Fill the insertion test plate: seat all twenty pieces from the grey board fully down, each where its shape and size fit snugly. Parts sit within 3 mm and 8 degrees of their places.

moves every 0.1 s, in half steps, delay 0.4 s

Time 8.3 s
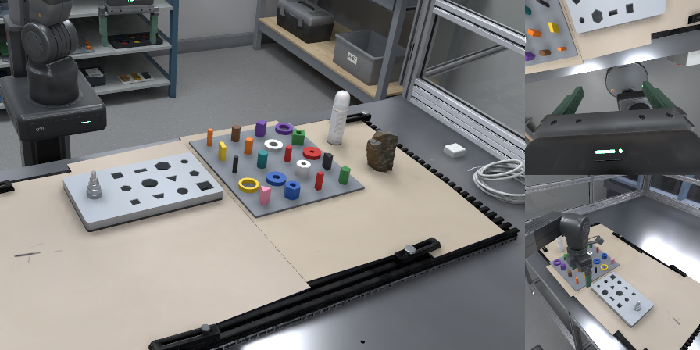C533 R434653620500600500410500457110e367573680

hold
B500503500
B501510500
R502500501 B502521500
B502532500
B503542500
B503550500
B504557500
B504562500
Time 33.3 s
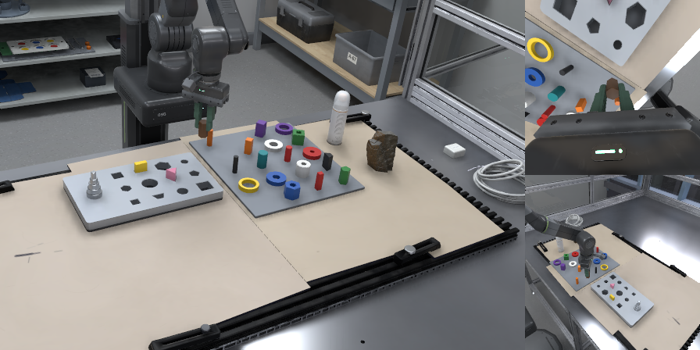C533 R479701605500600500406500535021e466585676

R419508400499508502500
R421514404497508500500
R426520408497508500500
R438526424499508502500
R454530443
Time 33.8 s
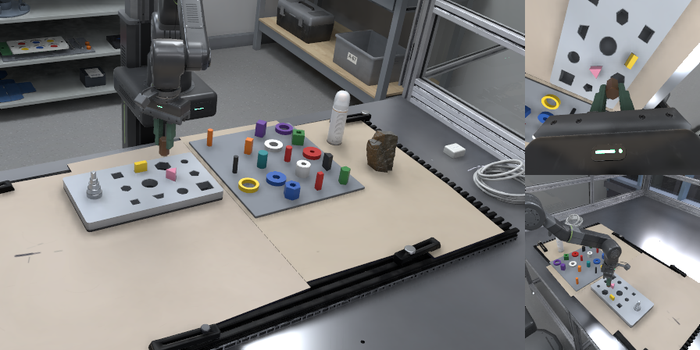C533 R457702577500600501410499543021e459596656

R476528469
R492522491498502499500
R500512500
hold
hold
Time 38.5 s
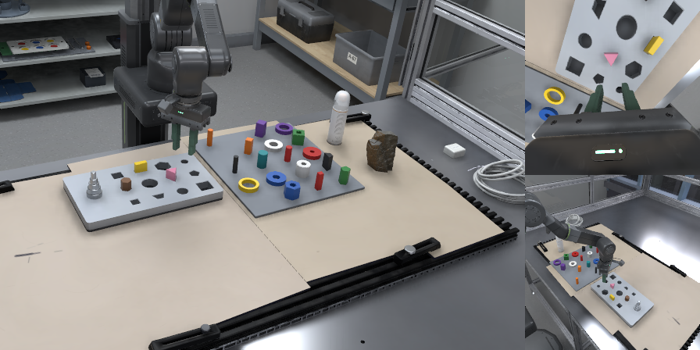C533 R479706590499600499408500539034e469592664

R591504582500492500500
R578508571500494500500
R560512556501494498500
R538514535
R520514520
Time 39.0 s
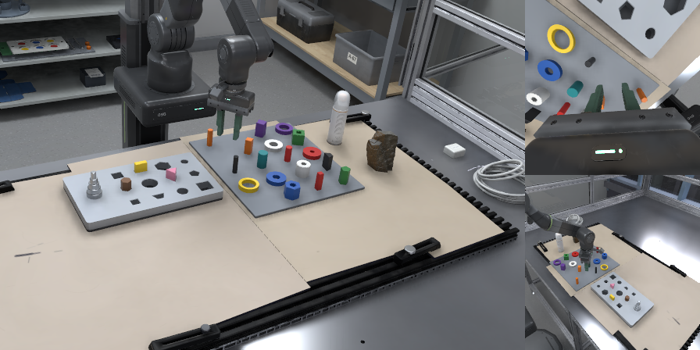C533 R505706613499600500405500531034e478587678

R508508509
hold
hold
hold
hold
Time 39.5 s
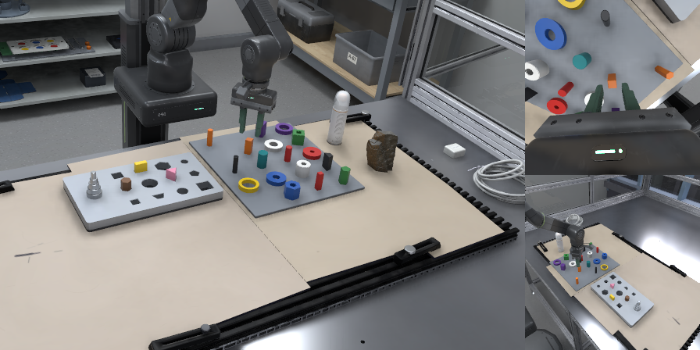C533 R515709621500600500404500529034e483588681

hold
R497500500
hold
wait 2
R499516502
R499532502
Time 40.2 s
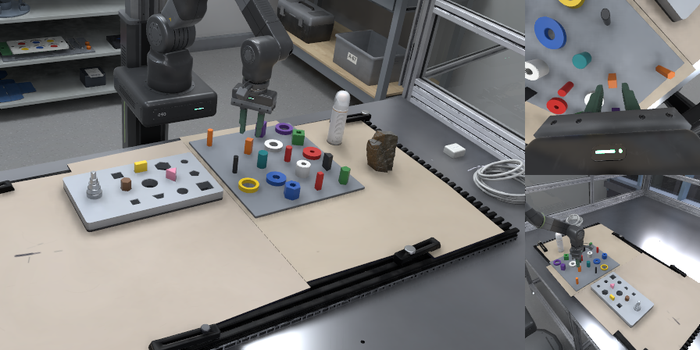C533 R514710621500600500404500529034e483588681

R497538500
R497532500498498499466
R499520502
R500508503500500500500
R499502502
hold
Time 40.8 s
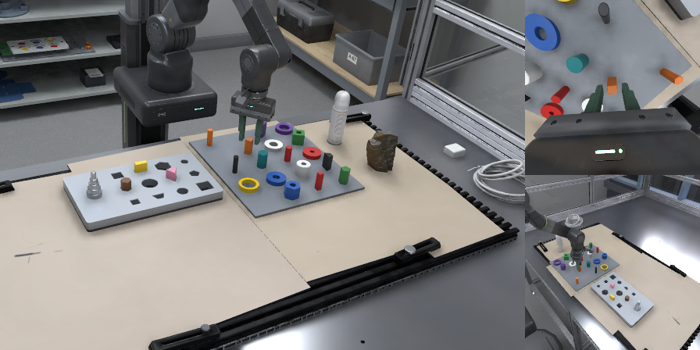C533 R514717621500600500404500528034e486590678

hold
hold
hold
hold
R497488500
R494476495500498500500
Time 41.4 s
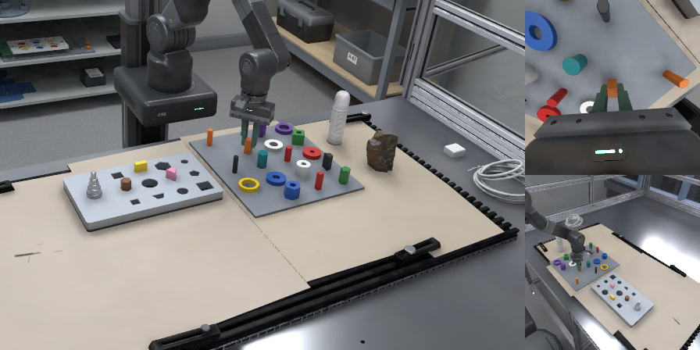C533 R514718621500600500404500528017e486591677

R475468474500490500500
R456468450500484500500
R436470427500478500500
R423472411500472500500
R417476403499468502500
R417480403499468502500
R415482405499470502500
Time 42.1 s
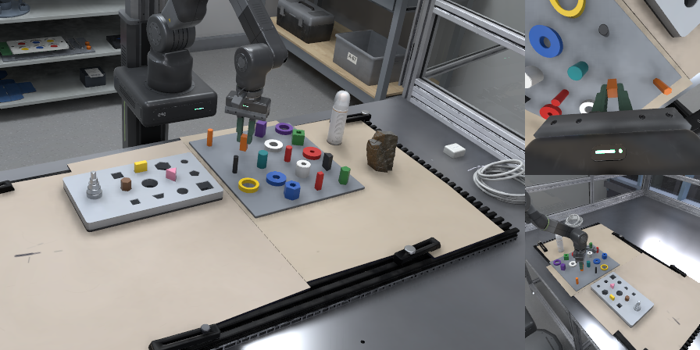C533 R508712614500600500402500520017e480590675

R417484403498470499500
R417488403498468499500
R417490403499468502500
R417492403499468502500
R418496405499468502500
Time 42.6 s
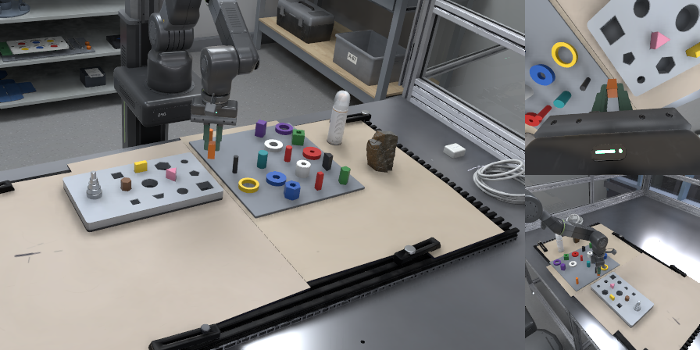C533 R486706588500600500400500492017e471595661

R418502408499470502500
R423506411499472502500
R435514425498476499500
R453522444498480499500
R473524470
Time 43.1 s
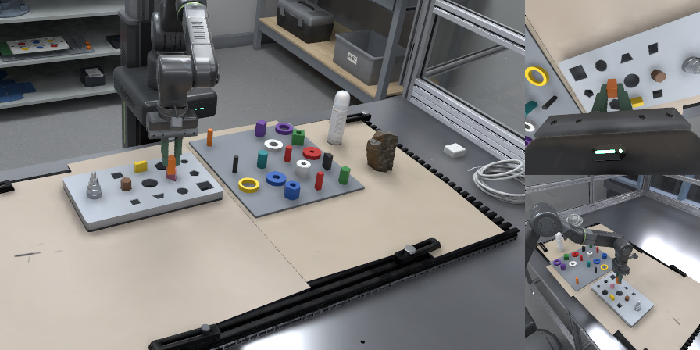C533 R464705562500600501407500463017e462608644

R489520491499496502500
R499512502
hold
hold
hold
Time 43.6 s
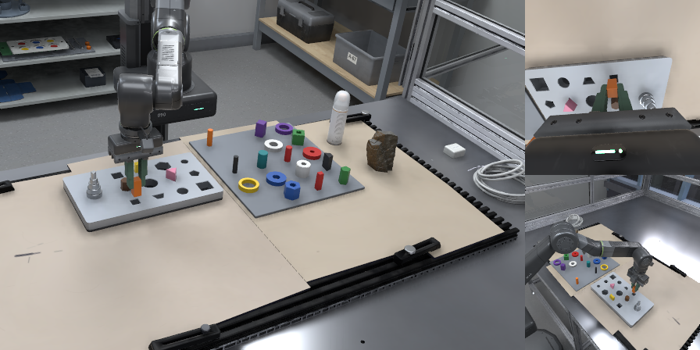C533 R450710546500600500415501448017e457620633

hold
hold
R505496504
hold
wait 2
R500504503
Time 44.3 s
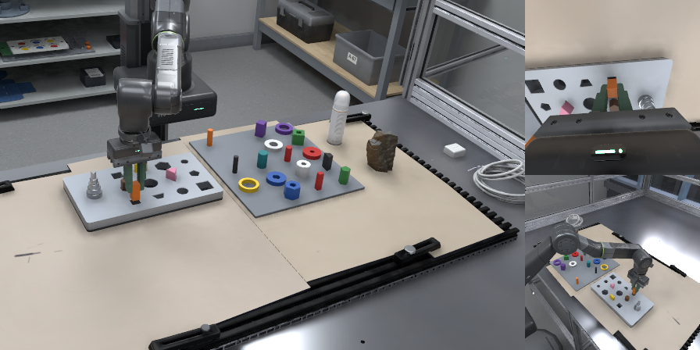C533 R451711546500600500415500448017e457620633

R499510504
R499512504
R500508503
R502504501
R502506501
R500510503
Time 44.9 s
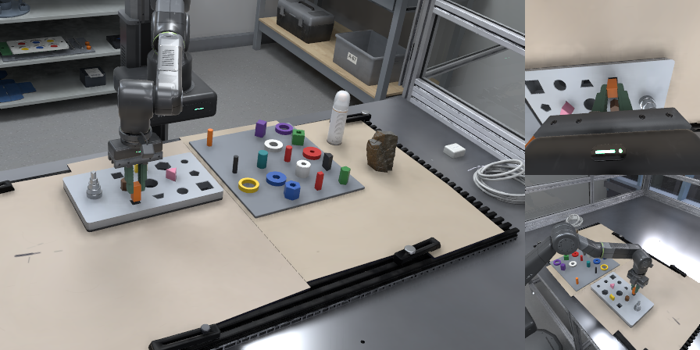C533 R451713546500600500415500448017e457621633

R500518503
R503522503
R502516504
R502508504
hold
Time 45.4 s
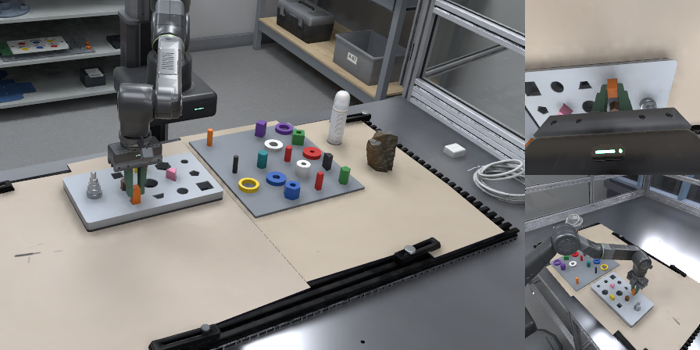C533 R451715546500600500415500448017e457622632

hold
hold
R502498501498500499510
hold
hold
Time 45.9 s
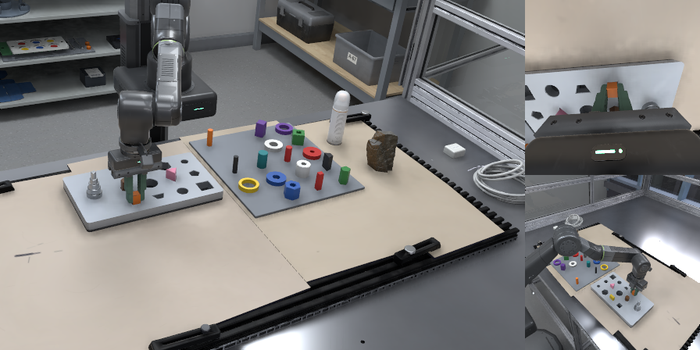C533 R451718546500600500415500448017e457623632

R500498503
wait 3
R500484503
R502470504500500500515
R511462512
R526464522
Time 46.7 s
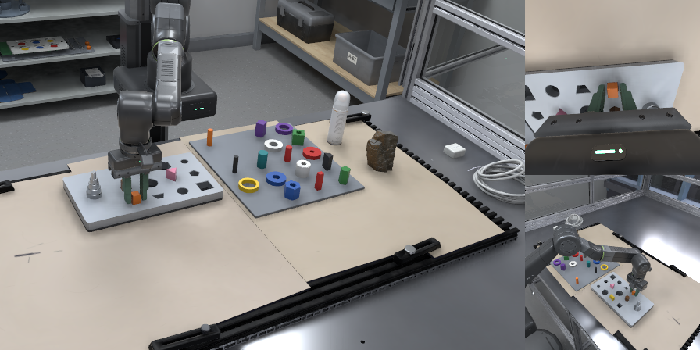C533 R451718546500600499415500448027e457623632

R553466545
R576472565
R593476576
R599482581
R602486584
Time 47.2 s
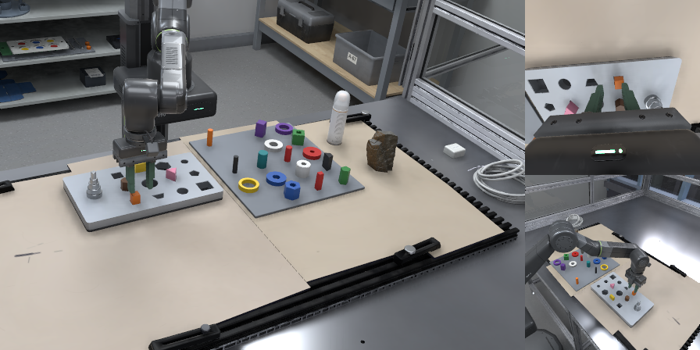C533 R456711551500600500415500448042e460616637

R601488585502502501500
R599490584
R599494584
R601496582
R601498582
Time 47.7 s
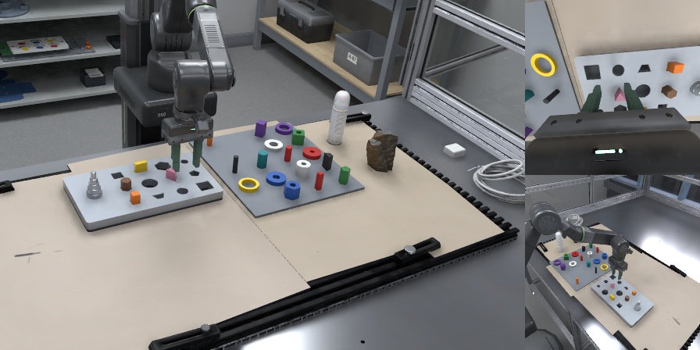C533 R482706572500600499415499448042e471602652

R599500581
R592504577
R578508566
R563512553
R540514534
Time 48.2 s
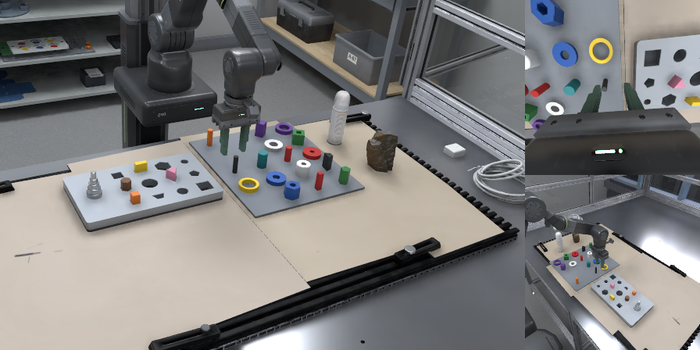C533 R509706594499600500414499448042e483596666

R520514520
R506508508
hold
R499498502
hold
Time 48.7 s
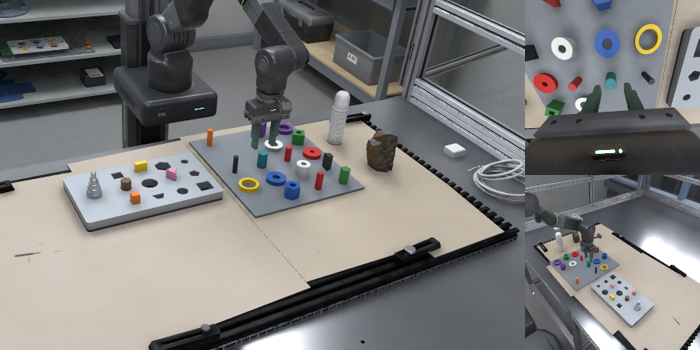C533 R524709605499600500414499448042e489595672

hold
hold
R497498500
R496498499
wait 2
R499500502
hold
R499508502
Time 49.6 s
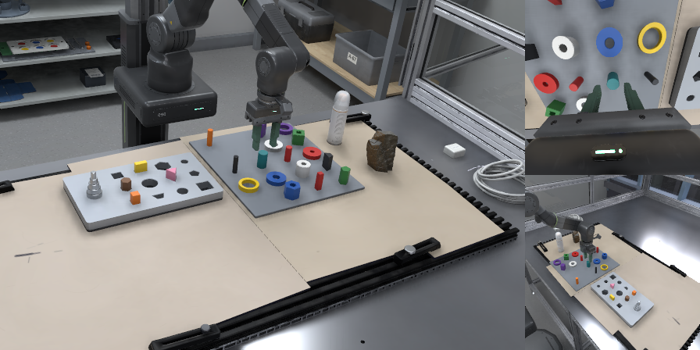C533 R524709605500600500414500448042e489596672

R499524502500502497500
R499536502
R499536502
R499526502500500500460
R499514502500500500460
R499504502500500500460
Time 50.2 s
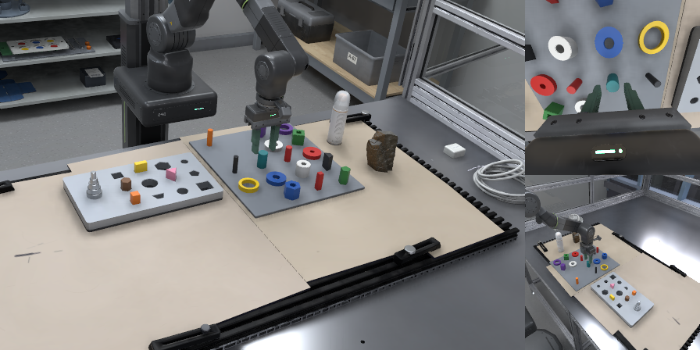C533 R524714605501600500414501449042e491597670

hold
R500498500500500500469
hold
hold
hold
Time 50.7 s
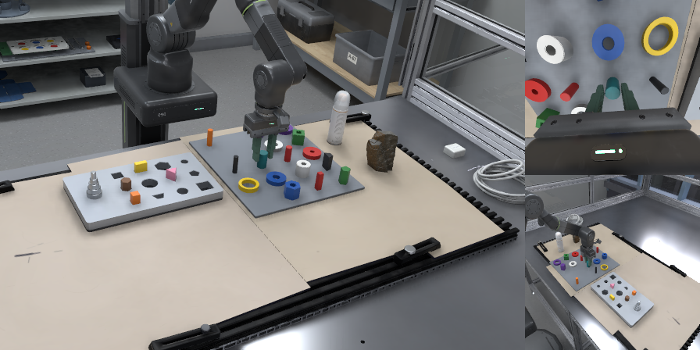C533 R524718606501600500414501449024e492599668

hold
R497484500
R494466498
R476446482
R456434463
R434440442
R419454429499500502500
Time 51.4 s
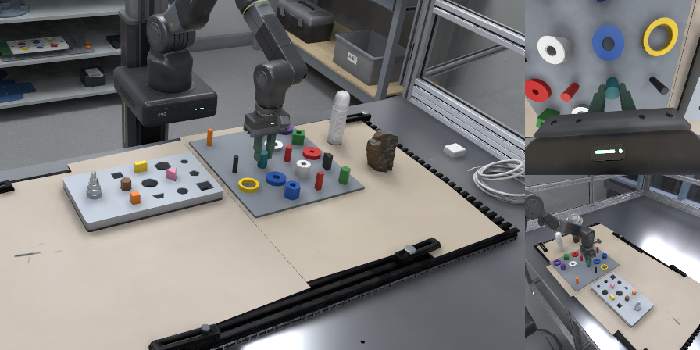C533 R524716605501600500414501449024e491598669

R410472421
R408484420
R407494418
R409502418
R412512421
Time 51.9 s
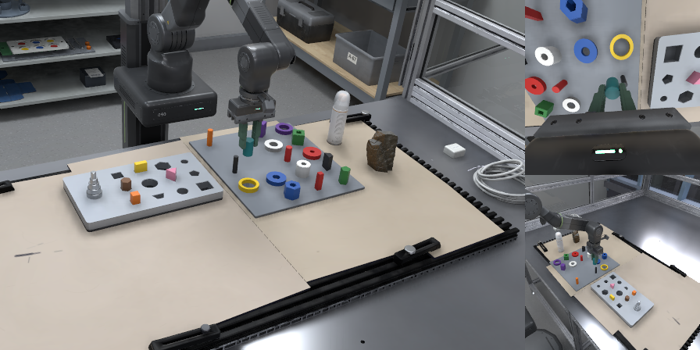C533 R509702591500600500414500449024e480596665

R417520427
R433528443
R453534460
R476532479
R492524494
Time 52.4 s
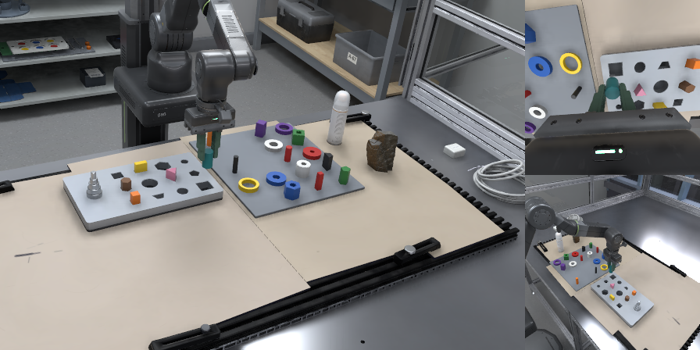C533 R485703570500600500414500449024e471604650

R500512503
hold
hold
hold
hold
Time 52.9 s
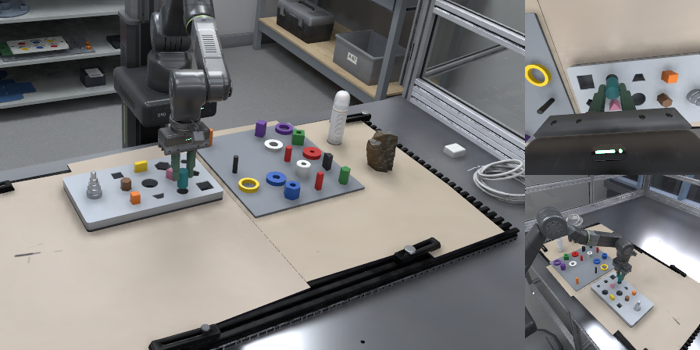C533 R476711562500600500414500449024e469609644

hold
R502498501
R503498503
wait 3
R499502502499500502500
R499508502
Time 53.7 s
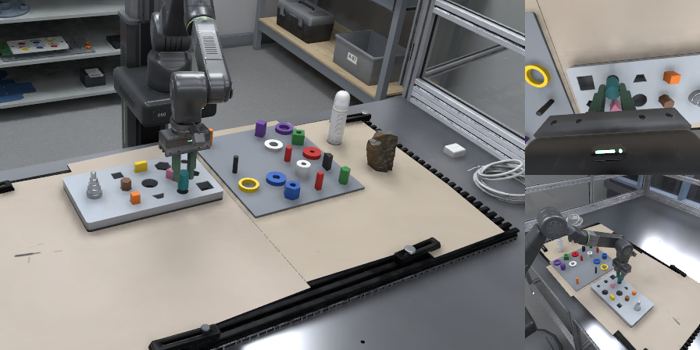C533 R476711562500600500414500449024e469609644

R500510503
R499508502
R499506502
R500506503
R500512503
R500518503
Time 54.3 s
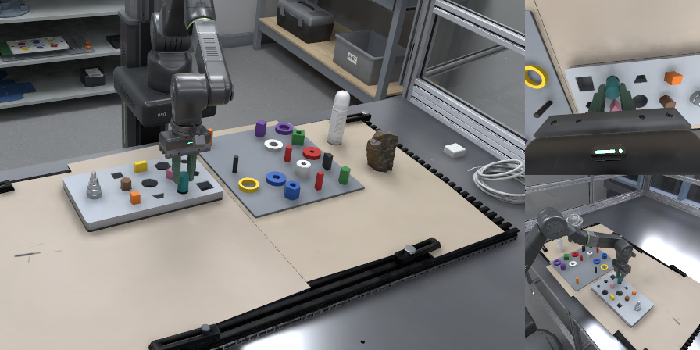C533 R476713562499600499414499449024e470610644

R500518503
R500516503
hold
R500502503
hold
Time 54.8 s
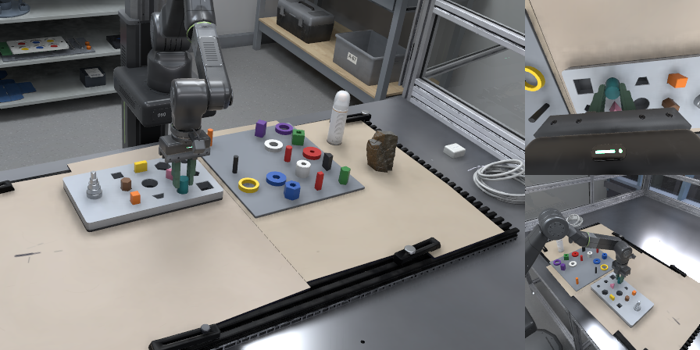C533 R476717562499600499414499449024e470612642

hold
R500498503500500500511
hold
hold
hold
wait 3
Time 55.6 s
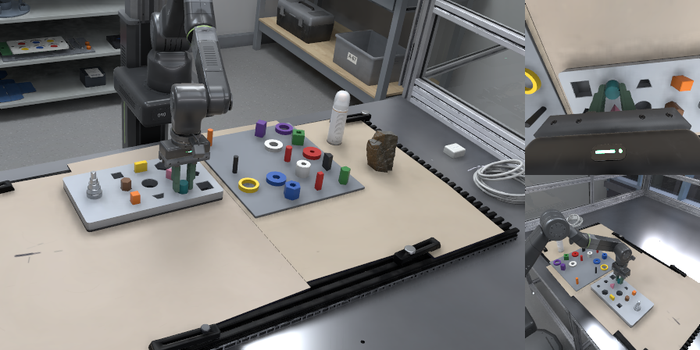C533 R476719562499600499414499449024e470612642

hold
R499484502
R502468501500502500517
R515460504500504500500
R535462508500506500500
R571464515500512500500
R604468520500518500500
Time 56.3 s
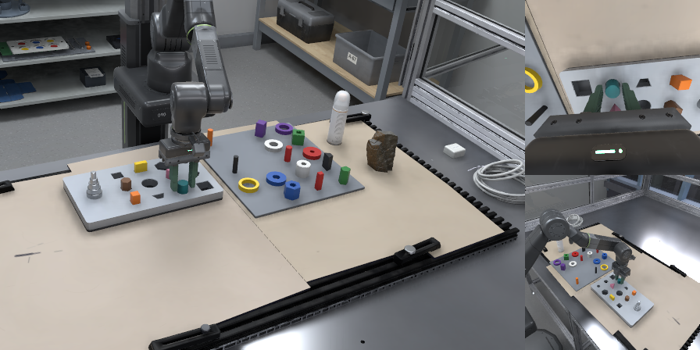C533 R476715562499600499414499450035e470611643

R623476525500520500500
R627484523500520500500
R628488525501522498500
R628492525501522498500
R626496525500522497500
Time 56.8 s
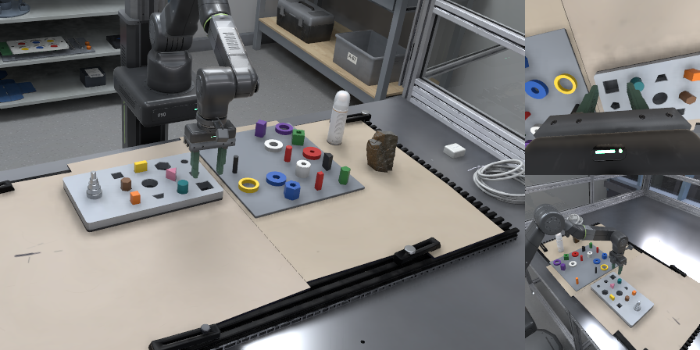C533 R497707566499600499408499461052e479609648

R621502524498520499500
R603506521498518499500
R580512517501514498500
R549514510501508498500
R526516506501504498500
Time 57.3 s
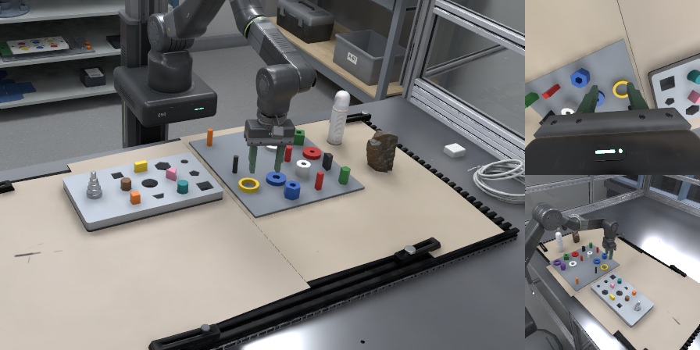C533 R531706572500600500402499480052e495615652

R510510503
R502502501498500499500
hold
hold
hold
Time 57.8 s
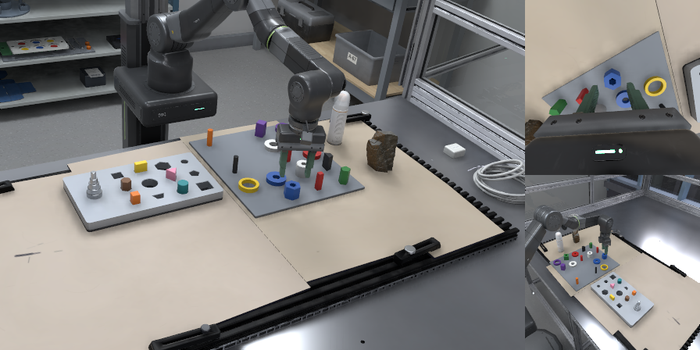C533 R544710574500600501401500487052e503621652

hold
R497498500
R496498499
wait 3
R497516503500502500500
R497532503
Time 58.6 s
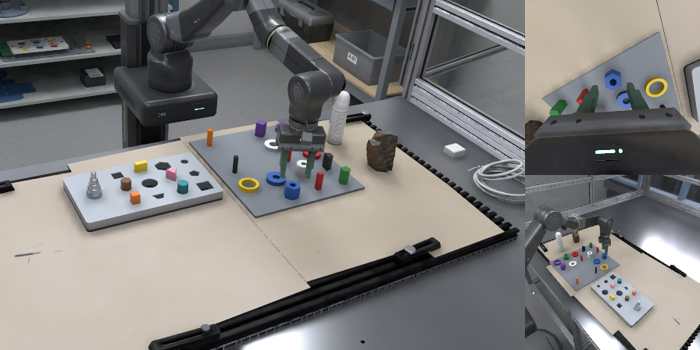C533 R543710574500600500401500487052e502621652

R499538502
R499532502500500500460
R499522502500500500460
R499508502500500500460
R499500502
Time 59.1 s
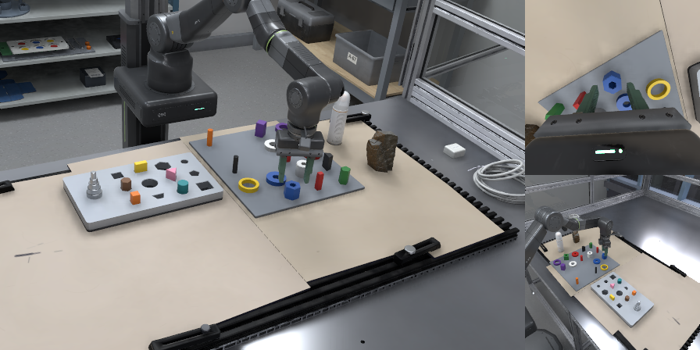C533 R543715574500600500401500488052e503623651

hold
hold
hold
R499498502500500500465
hold
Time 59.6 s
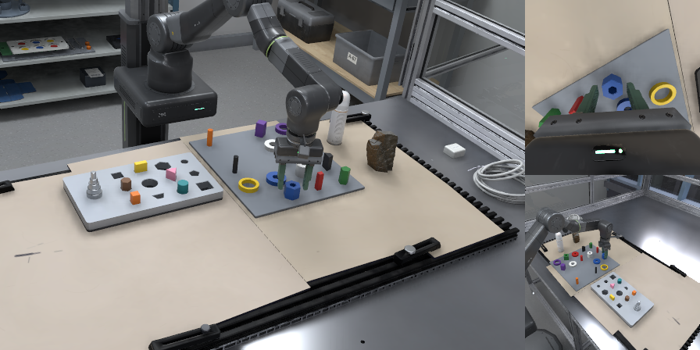C533 R543718574500600500401500488052e504624650

hold
R496486502
R490474502500502500500
R462466507500508500500
R432466513500514500500
R402464517500520500500
R384468520500526500500
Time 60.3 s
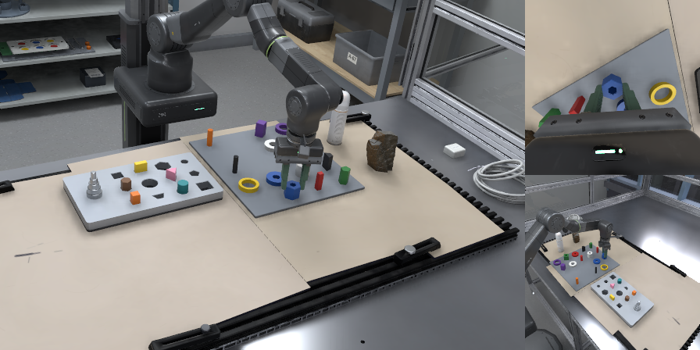C533 R543717574500600500401500488035e503623651

R375474520500528500500
R374480522500526500500
R374482522502526501500
R374484522502528501500
R374488522500528500500
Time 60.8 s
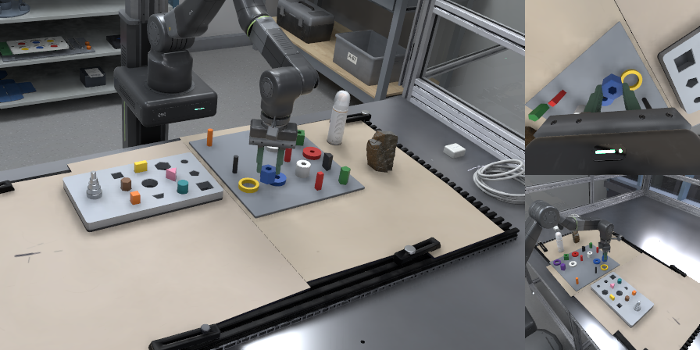C533 R520708578500600500400500505035e488606656

R374494522500528500500
R375498520502526501500
R383504521500524503500
R404514518499522502500
R427522515500516500500
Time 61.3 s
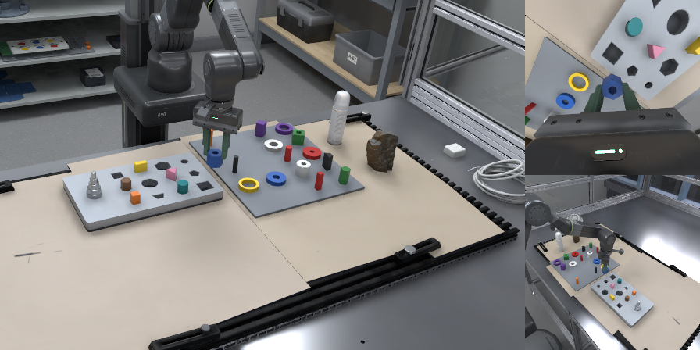C533 R487705583501600500405501530035e470595660

R459526508502508501500
R486522504
R497512503499502502500
hold
hold
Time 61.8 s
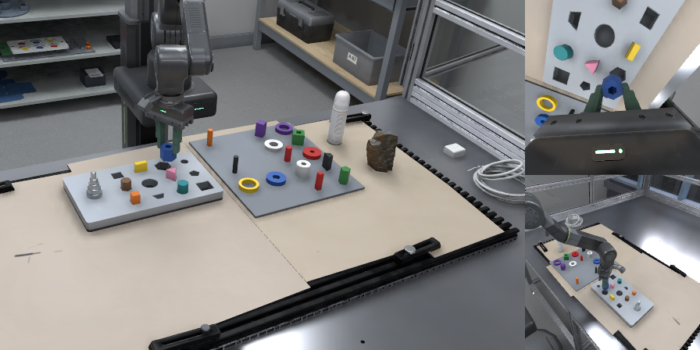C533 R461709587501600501412501548035e461594660

hold
R502498501
hold
R503498503
hold
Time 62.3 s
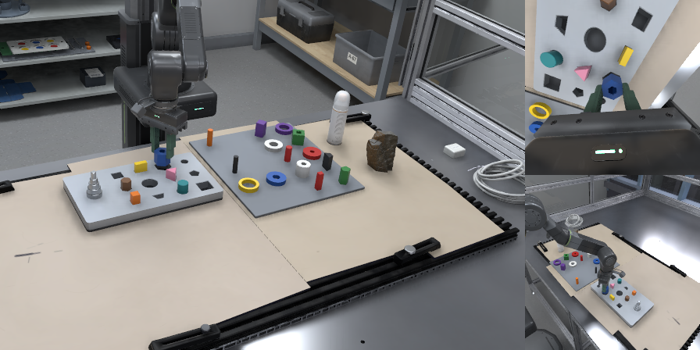C533 R460711587500600500413500549035e461594659

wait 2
R500504503
R500510503
R502512501
R500510503
R500506503
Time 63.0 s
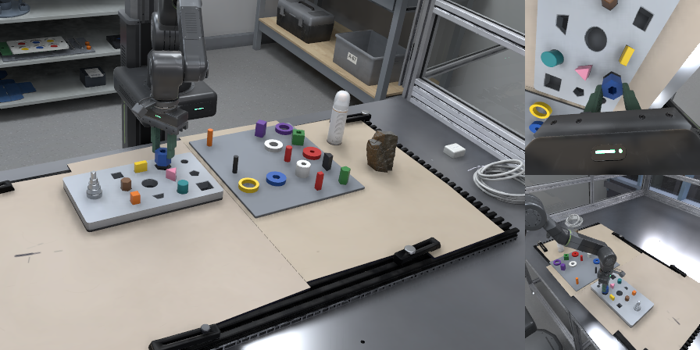C533 R461712587500600500413500549035e461594659

R500506503
R500512503
R500518503
R500520503
R500516503
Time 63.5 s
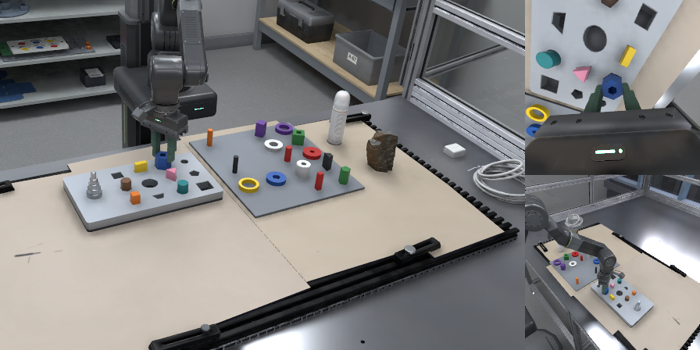C533 R461714587500600500413500549035e461595658

R500508503
hold
hold
R502500501500500500510
hold
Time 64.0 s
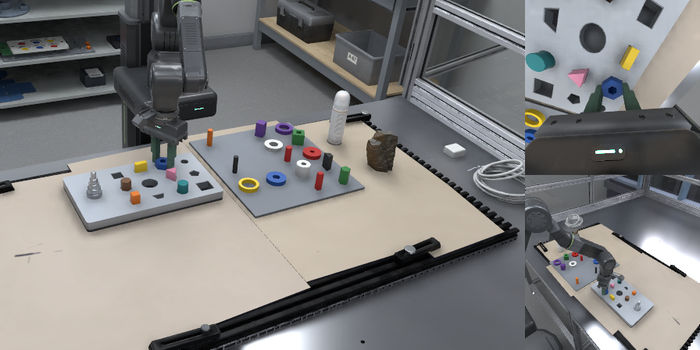C533 R461719588500600500413500549035e462597656

hold
hold
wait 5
R500484503
R504468508500498500485
R520458532500492500500
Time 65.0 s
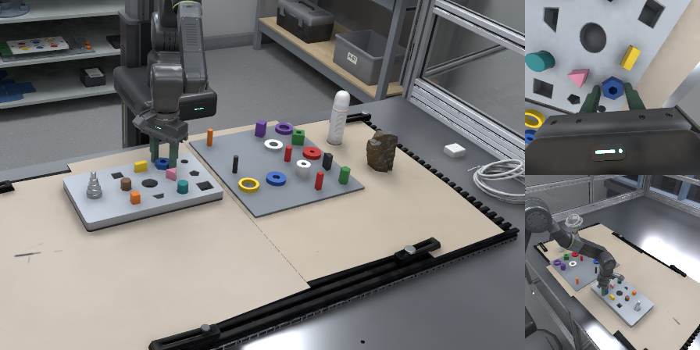C533 R461719587500600500413500549045e462597655

R539456559500484500500
R557458585500476500500
R568466602500472500500
R573478609500472500500
R571486605500472500500
R560498590501474498500
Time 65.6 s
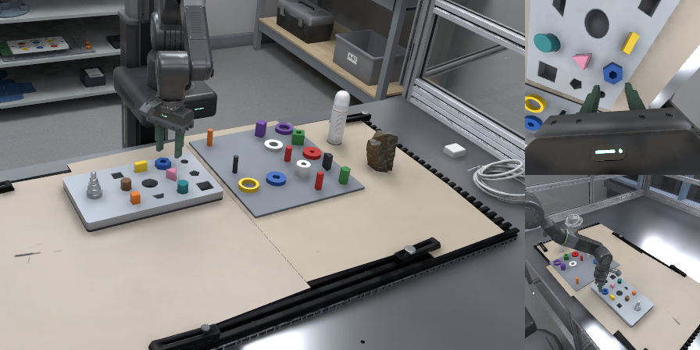C533 R467710596500600500409500541039e464589668

R547506574501480498500
R530514549501488498500
R516516524501494498500
R506512508
hold
